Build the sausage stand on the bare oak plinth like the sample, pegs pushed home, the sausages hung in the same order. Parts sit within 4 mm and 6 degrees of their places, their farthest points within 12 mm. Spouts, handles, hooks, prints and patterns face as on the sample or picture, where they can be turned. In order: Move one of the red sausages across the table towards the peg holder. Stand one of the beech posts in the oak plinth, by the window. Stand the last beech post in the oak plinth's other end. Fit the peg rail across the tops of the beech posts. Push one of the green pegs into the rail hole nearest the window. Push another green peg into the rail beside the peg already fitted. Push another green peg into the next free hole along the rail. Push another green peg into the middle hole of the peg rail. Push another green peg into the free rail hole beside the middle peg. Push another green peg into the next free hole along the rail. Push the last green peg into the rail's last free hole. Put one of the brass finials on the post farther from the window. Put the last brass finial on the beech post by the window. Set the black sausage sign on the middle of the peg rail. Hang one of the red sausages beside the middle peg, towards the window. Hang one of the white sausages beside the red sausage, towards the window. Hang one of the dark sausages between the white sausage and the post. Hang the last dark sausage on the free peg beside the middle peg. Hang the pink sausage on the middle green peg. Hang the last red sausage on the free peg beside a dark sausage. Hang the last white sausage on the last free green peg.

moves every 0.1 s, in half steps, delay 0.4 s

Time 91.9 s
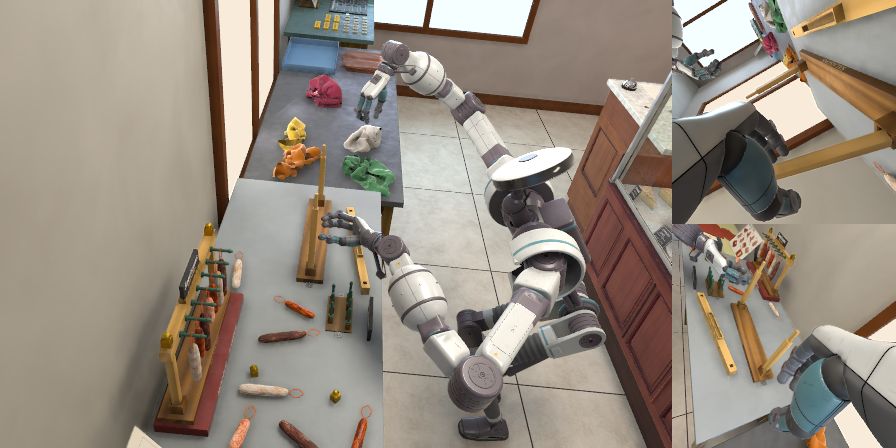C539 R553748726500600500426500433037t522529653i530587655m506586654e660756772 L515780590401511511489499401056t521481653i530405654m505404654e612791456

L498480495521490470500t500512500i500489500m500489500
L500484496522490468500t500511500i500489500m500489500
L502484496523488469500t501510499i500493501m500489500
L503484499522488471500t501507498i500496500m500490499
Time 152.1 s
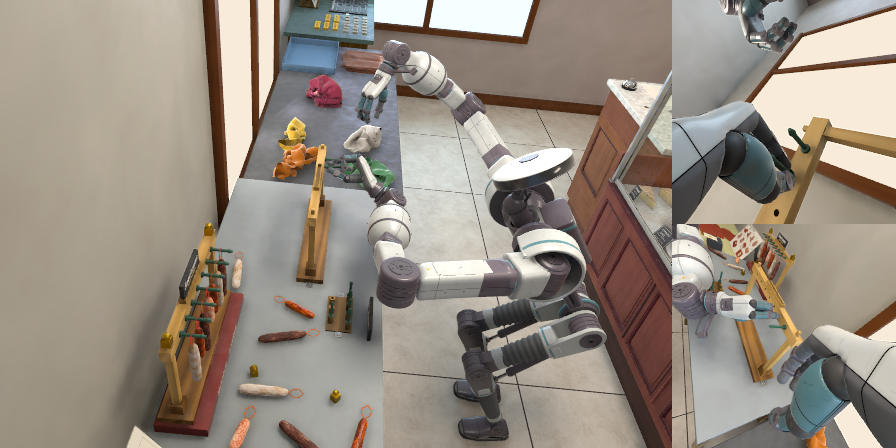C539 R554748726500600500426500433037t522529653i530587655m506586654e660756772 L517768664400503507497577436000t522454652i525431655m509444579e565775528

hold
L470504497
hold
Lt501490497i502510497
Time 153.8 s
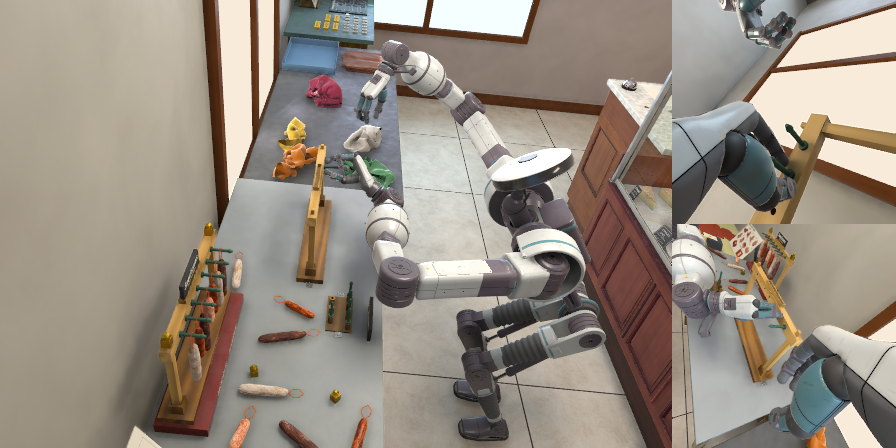C539 R553748726500600500426500433037t522529653i530587655m506586654e660756772 L515767664400504507498577436012t521465653i523420654m509445582e565774527

L562496489502498496500i500503500e499500502
L545490475505496489500m500500503e502498492
L524484458508494482500e505498476
L504476440514494475500m500500503e511498459
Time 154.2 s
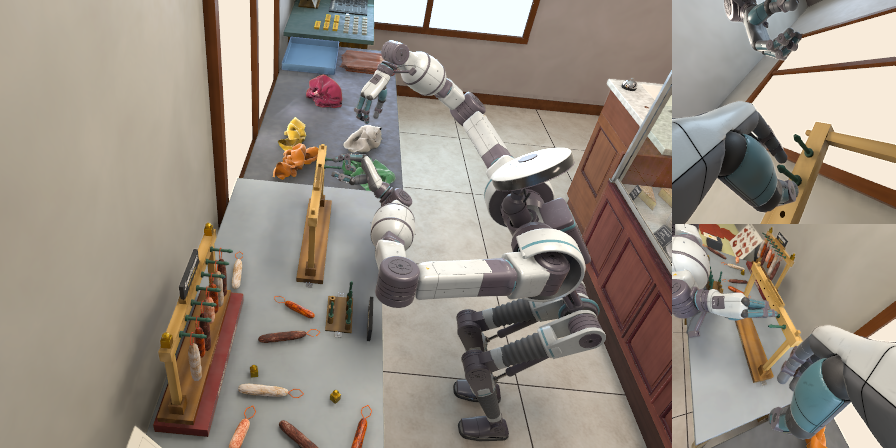C539 R553748726501600500426500433037t522529653i530587655m506586654e660756772 L523768664400504507498577436016t522467654i523415655m509445587e565774528

L492472428516492470500e514496442
L487468423518492466500e517494444
L485470423518492466500e520490443
L485470423515492467500e523486442
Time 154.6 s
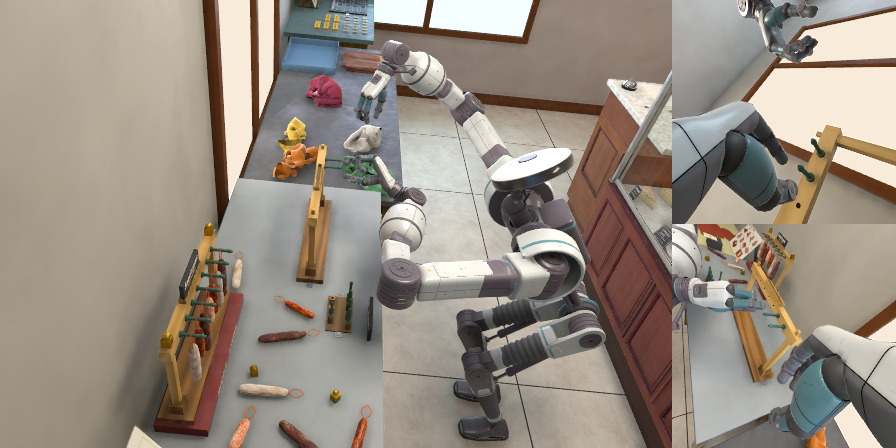C539 R553748727500600500426500433037t522529653i530587655m506586654e660756772 L533766657401513505507579439013t522465653i523418655m509446591e566773525

L484470422513490467500e523486442
L484472422514490465500e524488445
L482474421512492464500e528482445
L482474421510492465500e530480441
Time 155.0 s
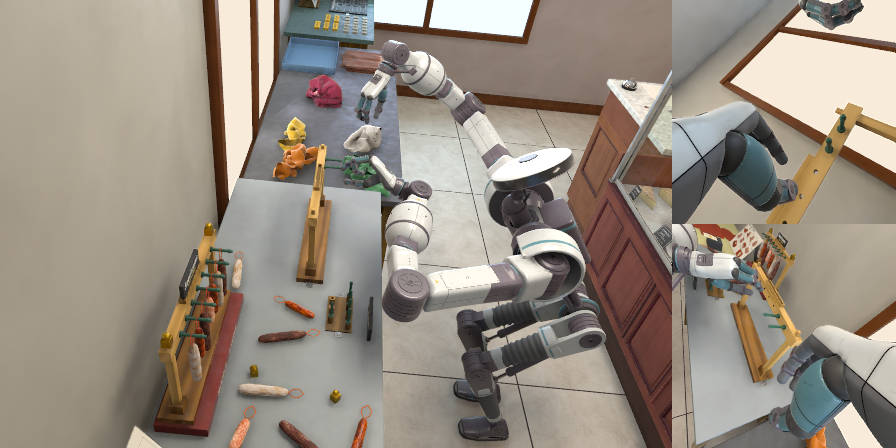C539 R554748726500600500426500433037t522529653i530587655m506586654e660756772 L530761643406533504527582449013t522465653i523418655m509446593e569772513

L482476421507490466500e529478447
L482478421505490465500e528480454
L482478421505492465500e529484456
L483484419504492464500e530486454
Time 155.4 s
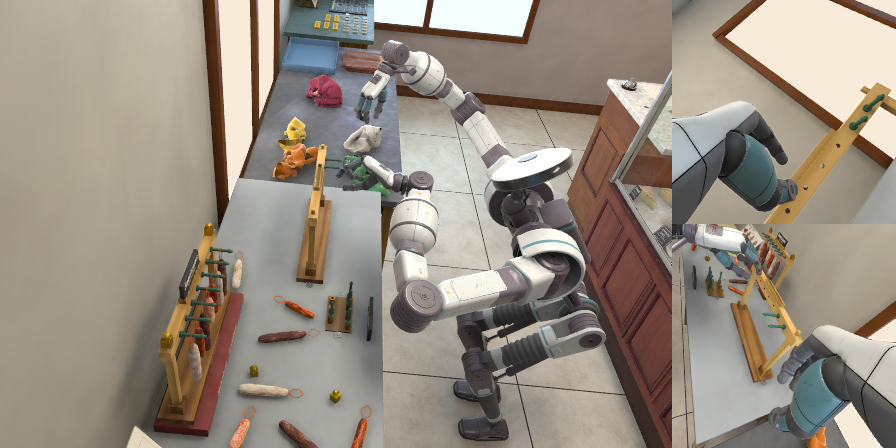C539 R553748727500600500426500433037t522529653i530587655m506586654e660756772 L527756626417555503550577460013t522465653i523418655m509446593e575769501

L483490419504492464500e529484461
L482498421503492466500e529488463
L484506422501492470500e528494464
L486518421500492471500e529502461
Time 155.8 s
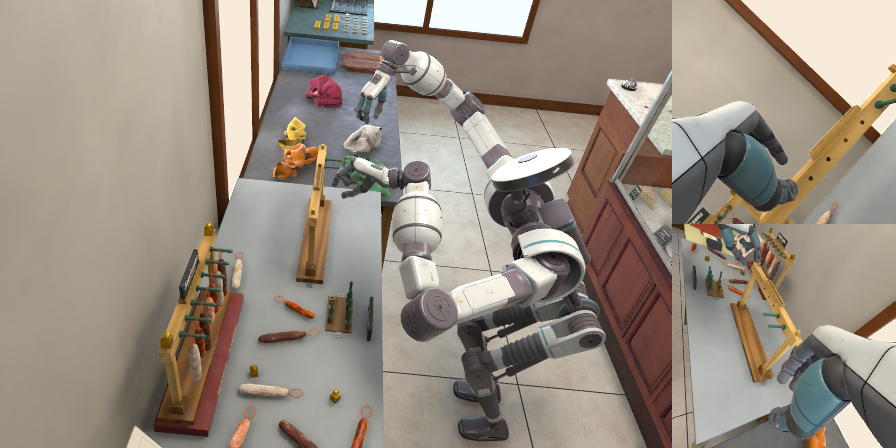C539 R554748727500600500426500433037t522529653i530587655m506586654e660756772 L524752610433575501570563467013t522465653i523418655m509446593e581765490

L488526422500492471500
L490534422501492474500
L492542423502490477500
L494550422501490478500
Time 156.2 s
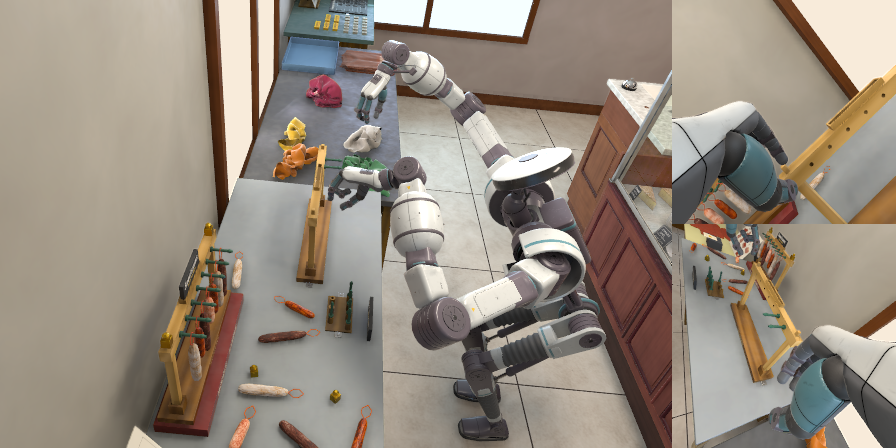C539 R554748726500600500426500433037t522529653i530587655m506586654e660756772 L522752592454589499585544472013t522465653i523418655m509445593e587763481

L498558424502492481500e540522457
L500566425501492483500
L502572426501490483500
L502576426503490484500
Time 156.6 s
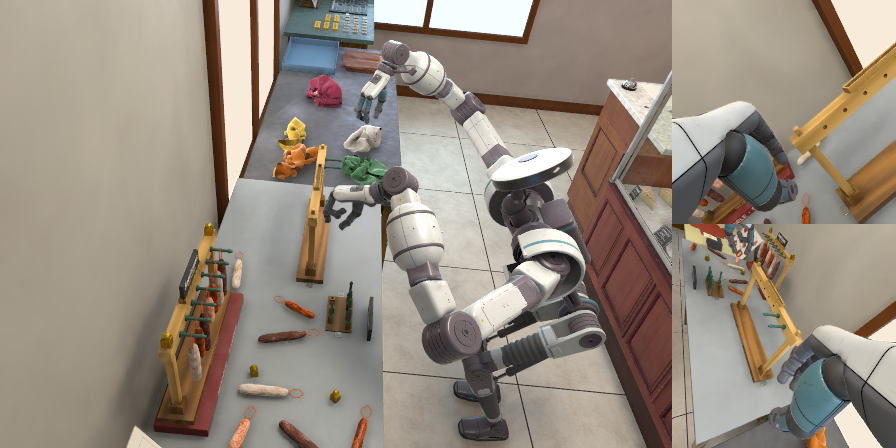C539 R553748726500600500426500433037t522529653i530587655m506586654e660756772 L520761574473596498594526479013t522465653i523418655m509445593e593767473

L501576428502490486500
L502576426502492486500e553524458
L502576430502492486500e551518462
L501572441501492487500
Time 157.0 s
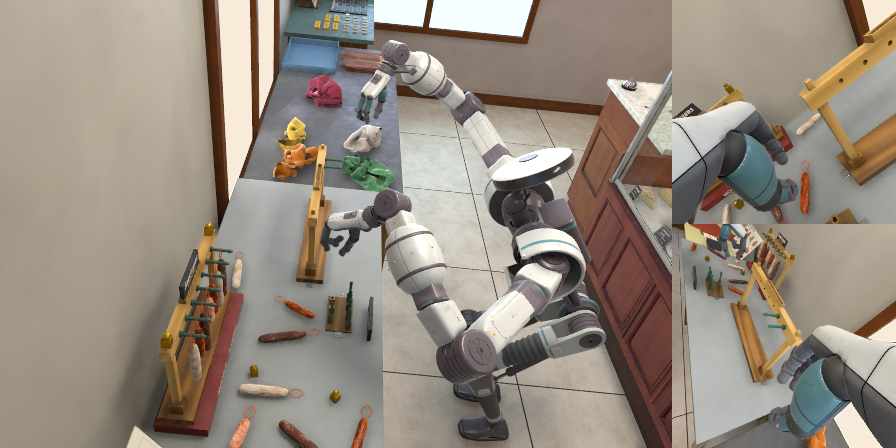C539 R554748726500600500426500433037t522529653i530587655m506586654e660756772 L521775558486599499598513486013t522465653i523418655m509445593e602773463

L501568456500494491500
L500550476
L500532491501498498500
L500512500
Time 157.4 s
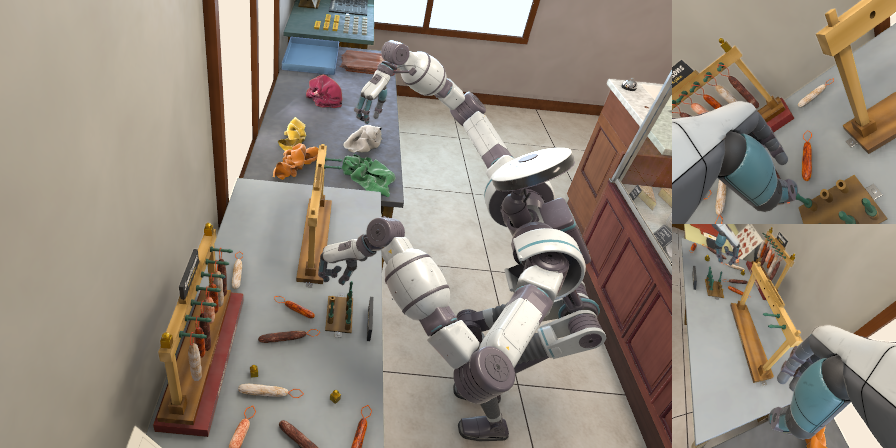C539 R553748726500600500426500433037t522529653i530587655m506586654e660756772 L521789544495600500599505491013t522465653i523418655m509445593e613779454

hold
L500500500
hold
hold
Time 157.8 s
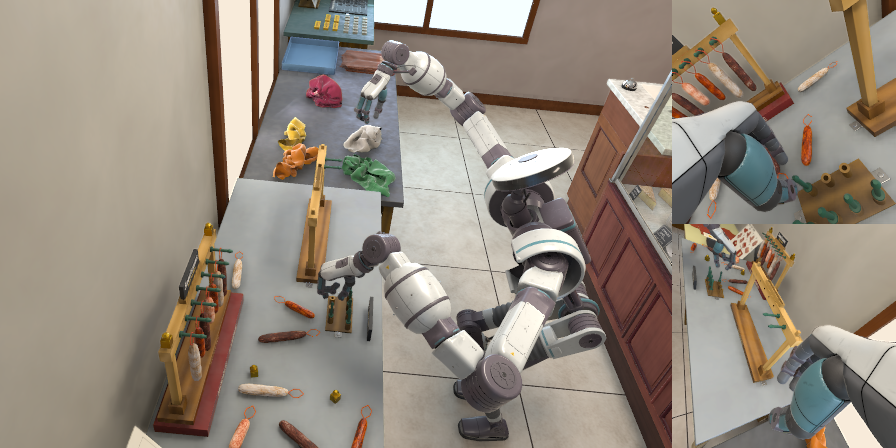C539 R553748726500600500426500433037t522529653i530587655m506586654e660756772 L522801538500600501600500494013t522465653i523418655m509445593e618782451

L500504500
L500510500
L500518500
L500524500
L500530500
L500532500
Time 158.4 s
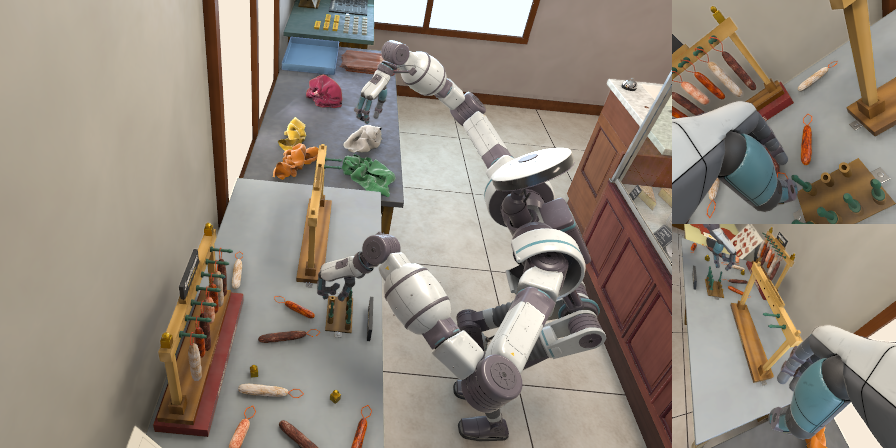C539 R553748726500600500426500433037t522529653i530587655m506586654e660756772 L522801538500600500600500494013t522465653i523418655m509445593e618782451

L500532500498502499500
L500532500
L500532500500500500500
L501532498e509502495
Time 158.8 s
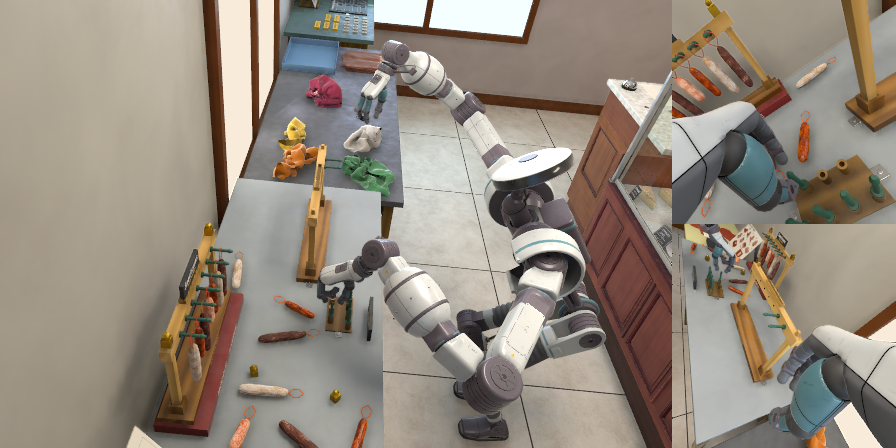C539 R553748726500600500426500433037t522529653i530587655m506586654e660756772 L522806538500600500600500494013t522465653i523418655m509445593e619784451

L501530498
L502526501
L501522503
L500514500
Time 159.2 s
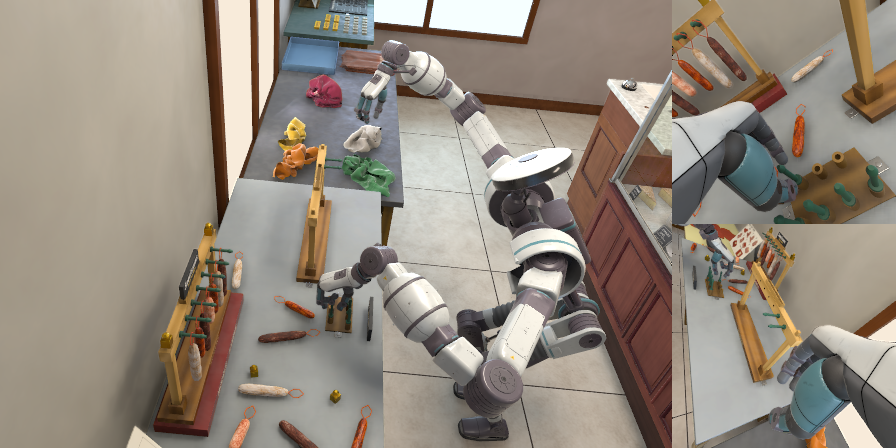C539 R553748727500600500426500433037t522529653i530587655m506586654e660756772 L522812538500600500600500493013t522465653i523418655m509445593e620787450

hold
L500502500t499499500i500503500
L500498500t500495500i501506500
Li501506500
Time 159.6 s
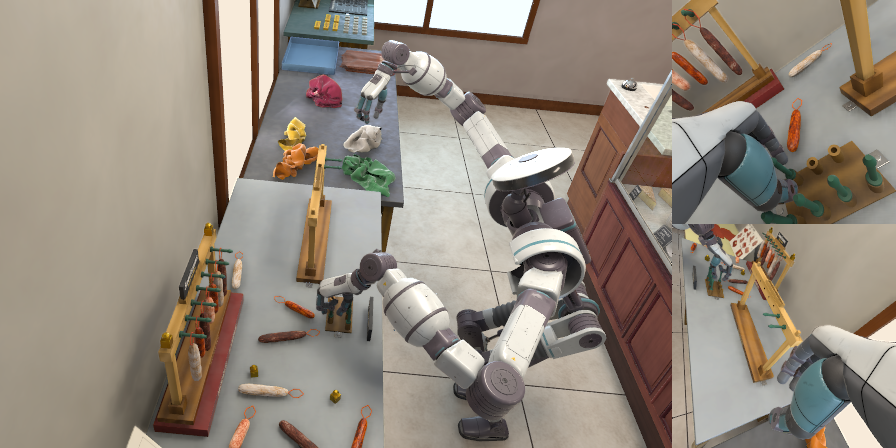C539 R554748726500600500426500433037t522529653i530587655m506586654e660756772 L522819538500600500600500494013t522465653i523418655m509445593e621787449

Lt500495500i501506500
L500502500t500496500i501506500
Lt500496500i501506500
Lt500496500i501506500
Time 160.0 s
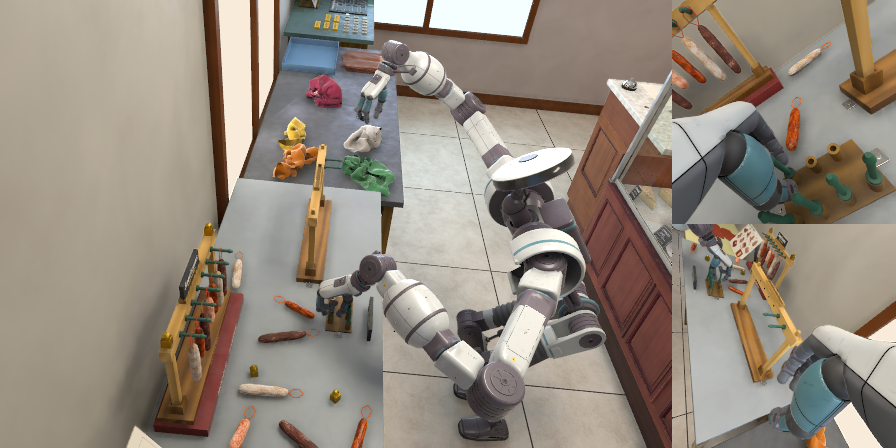C539 R554748726500600500426500433037t522529653i530587655m506586654e660756772 L522820538500600500600500494010t521464653i523421655m509445593e622788449

Lt500496500i500501500
Lt500495500
Lt500495500
Lt499500500i500504499
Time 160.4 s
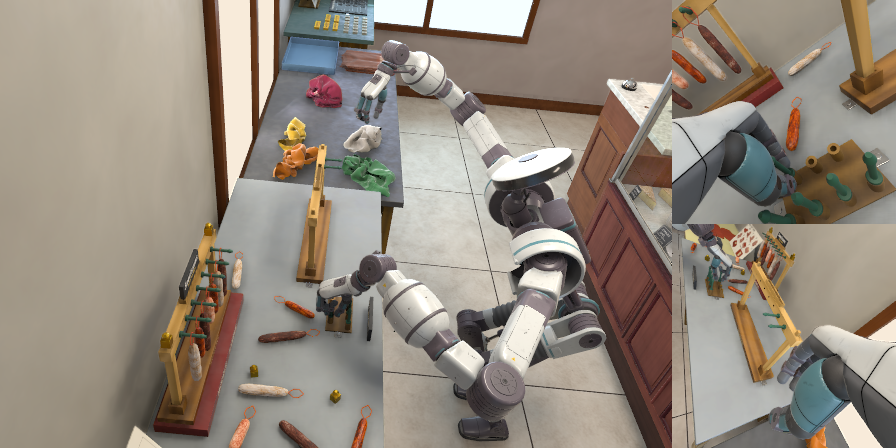C539 R553748726500600500426500433037t522529653i530587655m506586654e660756772 L522820538500600500600500494002t522459653i524427655m509445593e622788449

L500500500t500497499i501509498m500500499
L499492502t501492497i502513496m500501496
L499482502t501488496i502514495
L499464502m500500496
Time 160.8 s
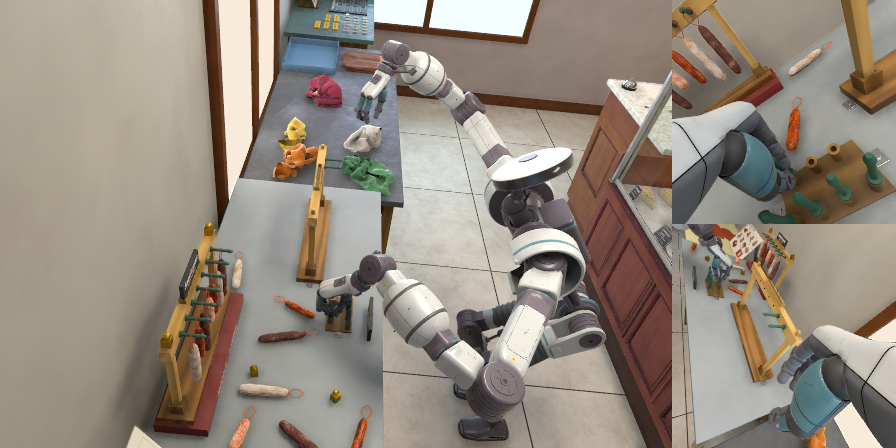C539 R554748726500600500426500433037t522529653i530587655m506586654e660756772 L522819538500600500600500494000t522454654i524428656m509445593e622788449

L502450505499502502500t501487496i502513496m500500496
L502446525497504507500m500500496
L502450547492506516500m500500496
L501460573491510524500e462492524
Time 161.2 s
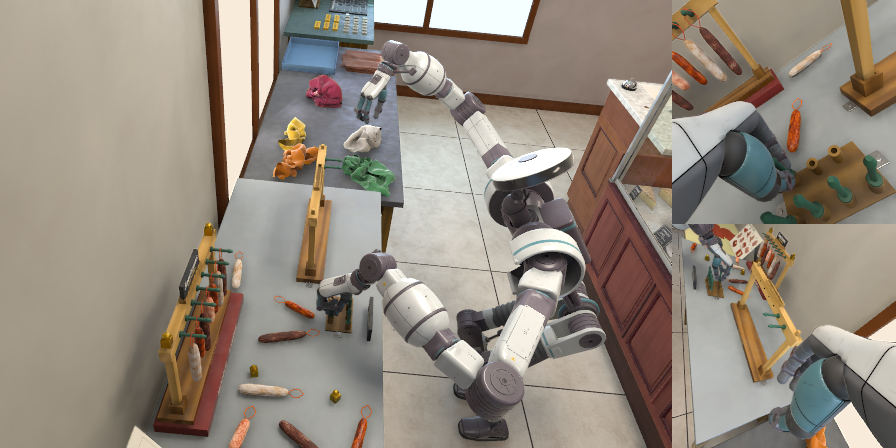C539 R553748726501600500426500433037t522529653i530587655m506586654e660756772 L522818538500600500600500494000t521454653i524431655m509446590e621787450

L502464591490512531500t502488496m500500496e454496532
L503466598489514532500e450498536
L504468601488514534500m500500496e445500543
L504470601490514535500e446502545
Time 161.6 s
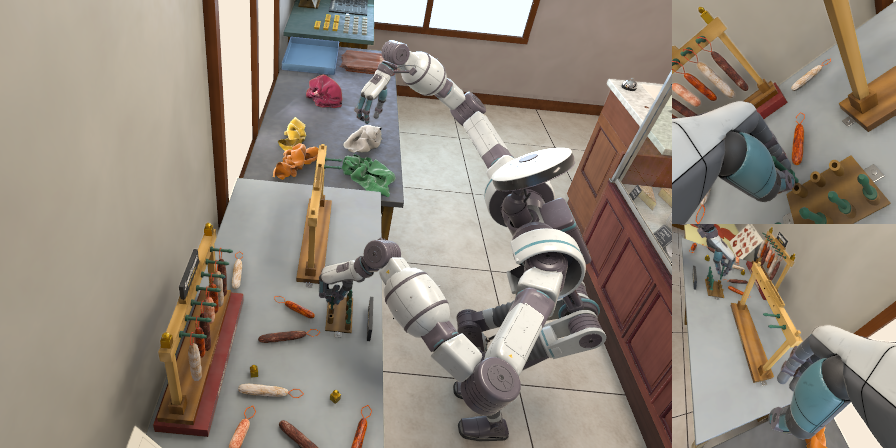C539 R554748726500600500426500433037t522529653i530587655m506586654e660756772 L522807543494600498599506491000t521454653i524431655m509446585e617785452

L502470600491514533500m500499498e444506549
L503470598491512533500e442508553
L503472598490512535500e442508557
L503470598490514535500e446506559
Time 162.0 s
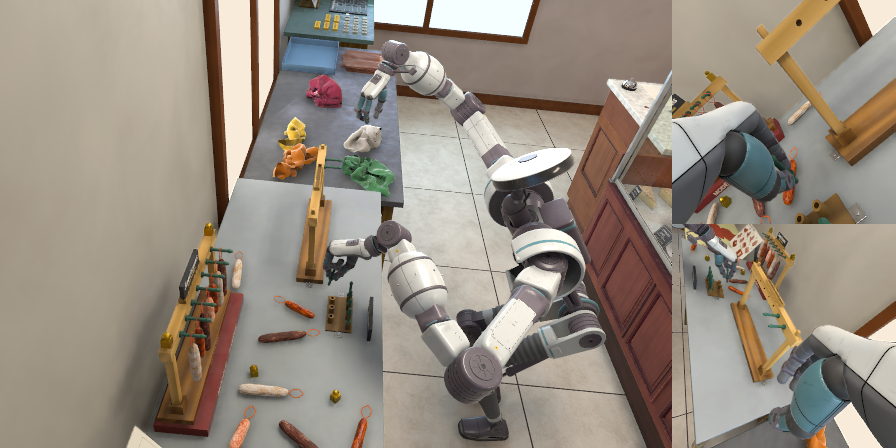C539 R554748726500600500426500433037t522529653i530587655m506586654e660756772 L521800563471595491594527481000t521454653i524431655m509446581e607785459

L503470597492514536500e450506560
L506472596492514536500e452508561
L507472594492514536500e454508565
L508474592493512534500e457508559
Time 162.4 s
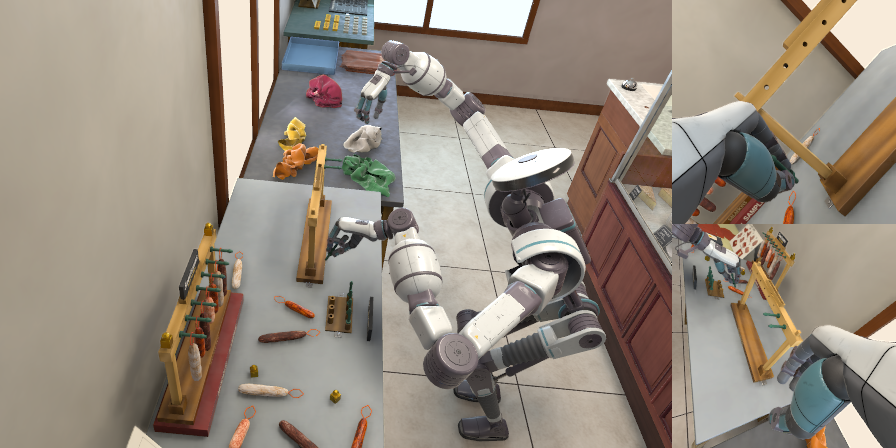C539 R554748726501600500426500433037t522529653i530587655m506586654e660756772 L521793581450586489584545471000t521454653i524431655m509445579e595786471

L509474588493512534500e460506561
L512476583490512535500e466506559
L515476582490514535500e471504553
L518476579490514535500e474502552
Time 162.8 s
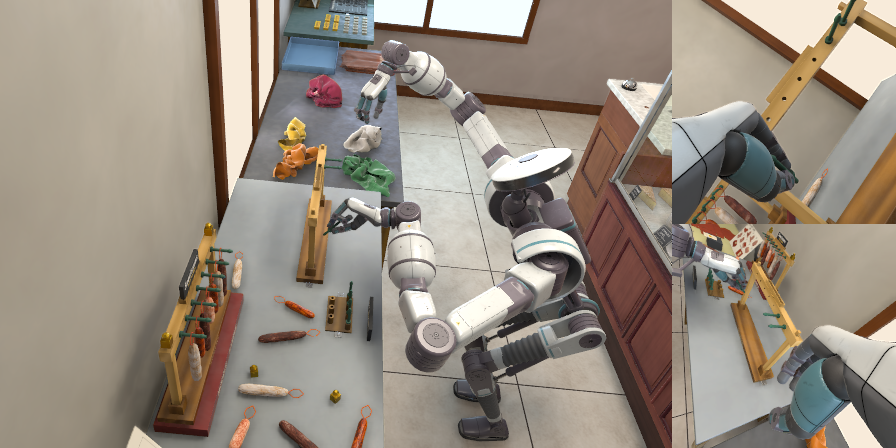C539 R554748726501600500426500433037t522529653i530587655m506586654e660756772 L521786602429569490567563460000t521454653i524431655m509445579e584787484

L522476576490512535500e474502550
L523478575490512535500e477500549
L523478573490512535500e480498548
L521478567490512535500e483498541
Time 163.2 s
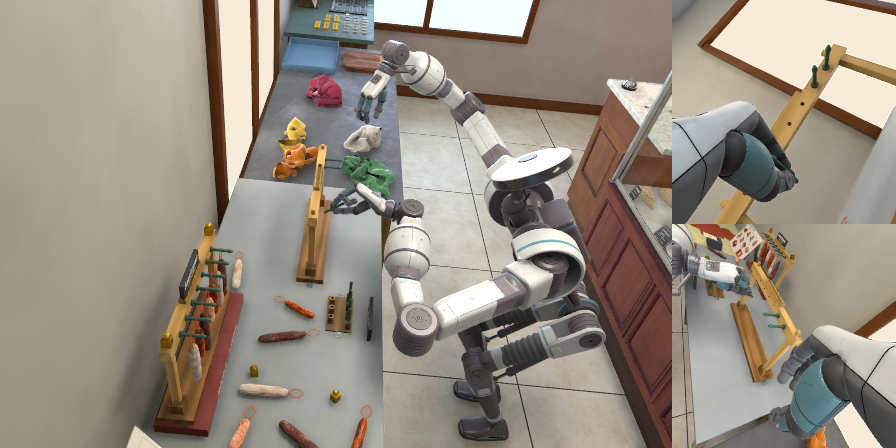C539 R553748727501600500426500433037t522529653i530587655m506586654e660756772 L522780621413549493545574450000t521454653i524431655m509445579e576788497

L517480563489512532500e486492535
L500486551493510525500e489492528
L484490534495506515500
L477496516498504508500
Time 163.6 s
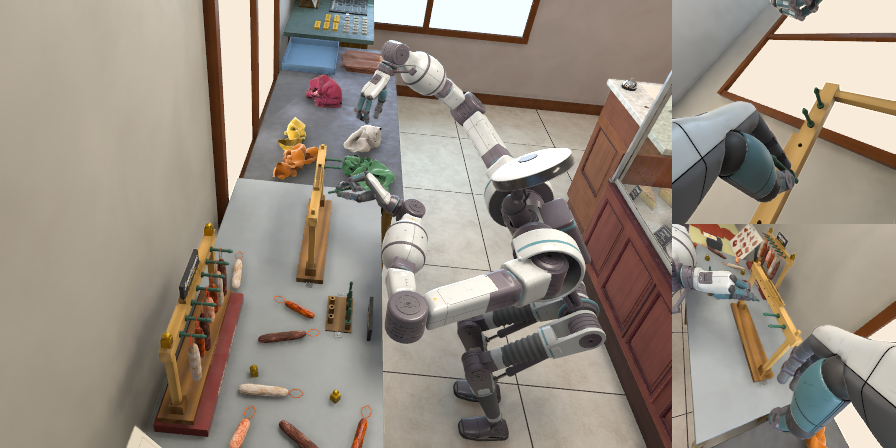C539 R553748727501600500426500433037t522529653i530587655m506586654e660756772 L527773639402522499518579441000t521454653i524431655m509445579e571787508

L478498505
hold
L496500498
hold
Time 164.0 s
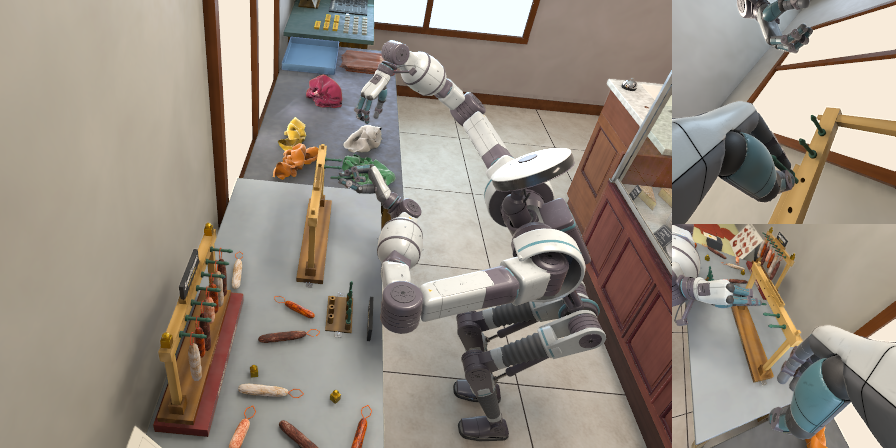C539 R554748727501600500426500433037t522529653i530587655m506586654e660756772 L528769650400503505500577436000t521454653i524431655m509445579e569786515

hold
L498500499500502500500
L496500498499504502500
L492500498501508503500
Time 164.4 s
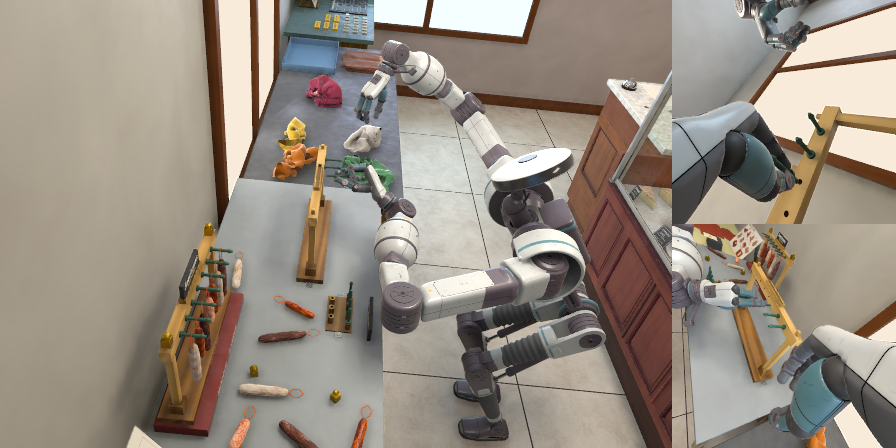C539 R553748726500600500426500433037t522529653i530587655m506586654e660756772 L525768651400502506498577436000t521454653i524431655m509445579e569786515

L489502499501510503500t503488496m500499500
L486502498499508502500
L483500499499504502500e503494493
L485500500e501490498
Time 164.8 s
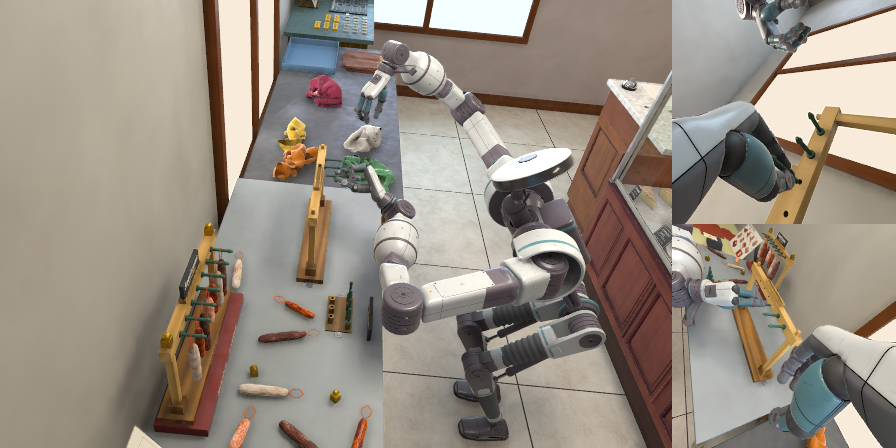C539 R553748727500600500426500433037t522529653i530587655m506586654e660756772 L525768651400501507496576436000t521454653i524431655m509445579e569787514

L490500502e500496500
hold
hold
hold
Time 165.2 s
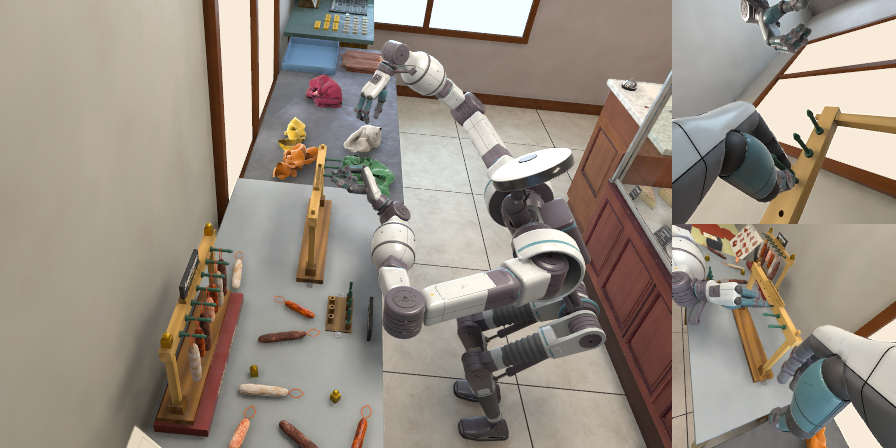C539 R554748726500600500426500433037t522529653i530587655m506586654e660756772 L521768651401499512492576436000t522453653i524431655m509444579e570787511

L498500499
L503500499
L510500498
L518500500
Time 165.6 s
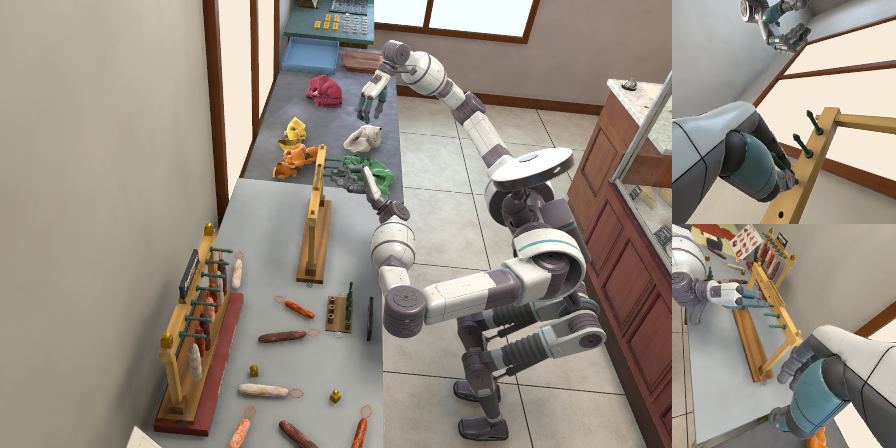C539 R554748726500600500426500433037t522529653i530587655m506586654e660756772 L521768651401499512492576436000t522453653i524430656m509444579e570786511

L518500500
L513500500
hold
hold
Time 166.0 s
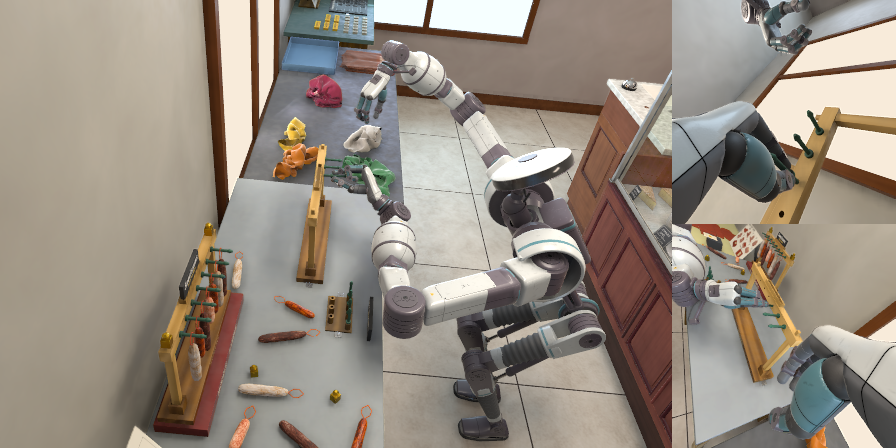C539 R553748727501600500426500433037t522529653i530587655m506586654e660756772 L523768651401500512492576436000t522453653i524430656m509444579e570786511

L500500500
hold
hold
L500500500499502502500
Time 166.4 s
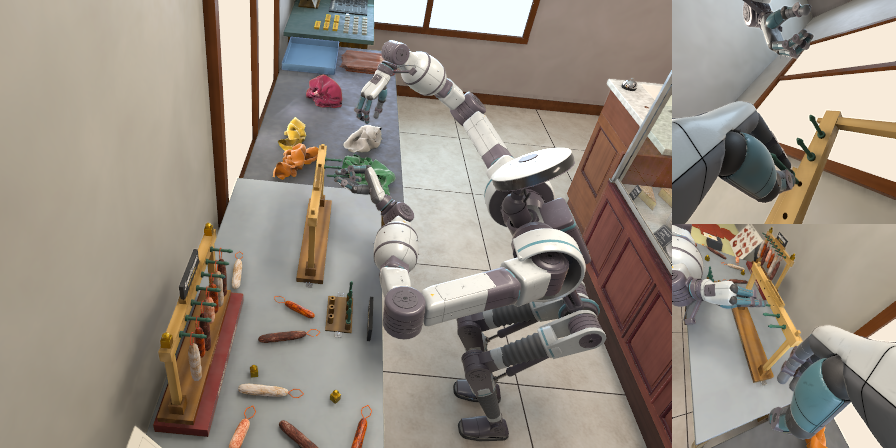C539 R554748726500600500426500433037t522529653i530587655m506586654e660756772 L525768651401500512492576436000t522453653i524430656m509444579e570787511

L498500499501504503500
L492500498501504503500e502496490
L487500499500504504500e502496490
L484500501500504504500e502498490
L482500500
L485500500
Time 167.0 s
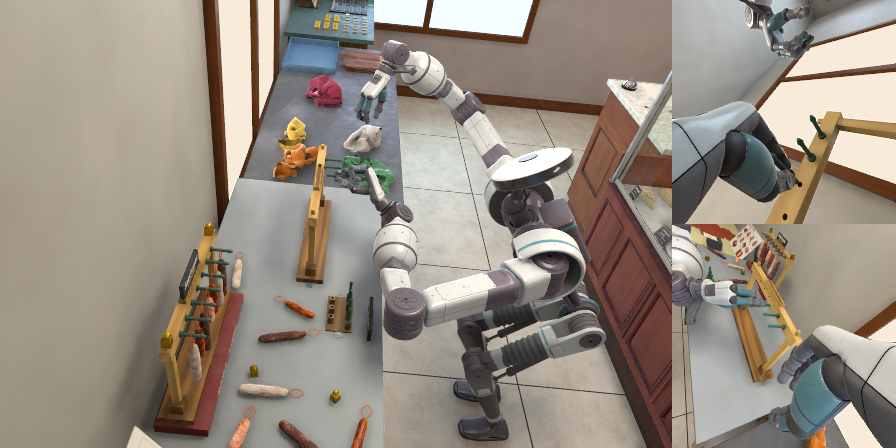C539 R554748727500600500426500433037t522529653i530587655m506586654e660756772 L525768651401498514490577437000t522453653i524430656m509444579e571787510

L491500500
L496500500
L496500500
hold
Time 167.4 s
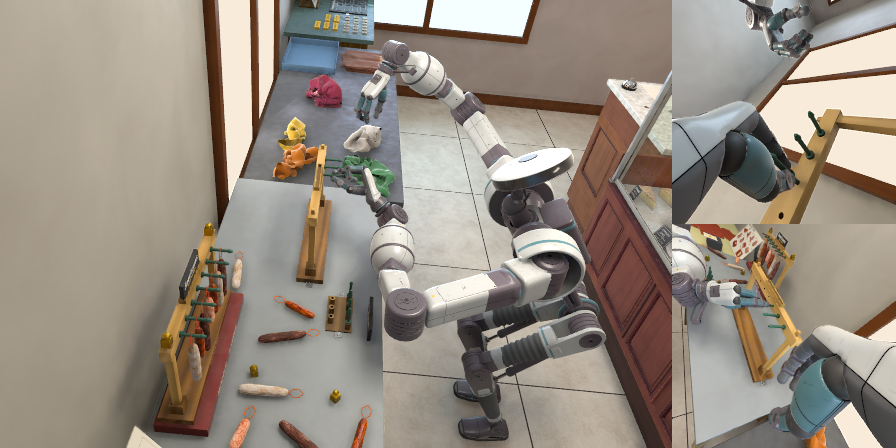C539 R553748726500600500426500433037t522529653i530587655m506586654e660756772 L521768651401496516487576437000t522453653i524430656m509444579e571787509

hold
L494500499t502486495i503516494
L489500499t502485495
L482500500i503517494
L473502501500502500500
L464502501e500494500
L456504499
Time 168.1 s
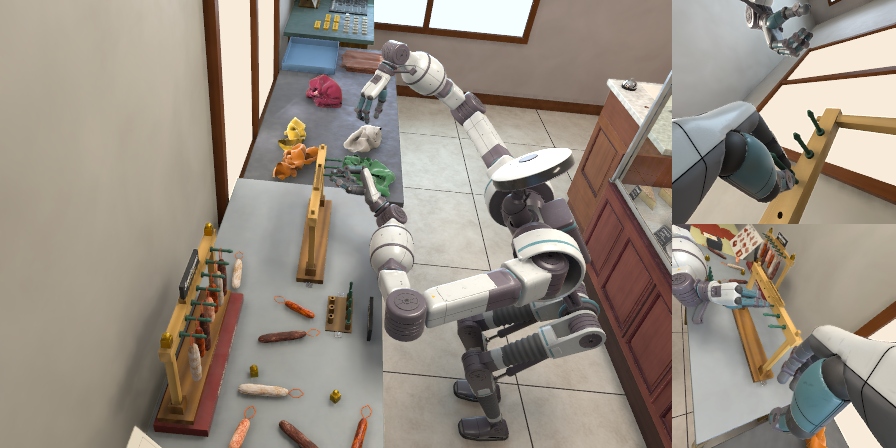C539 R554748726500600500426500433037t522529653i530587655m506586654e660756772 L521768651401496516487576437000t522453653i525431655m509444579e571787509

L452502499501498498500
L452504499
L458504500
L465504499
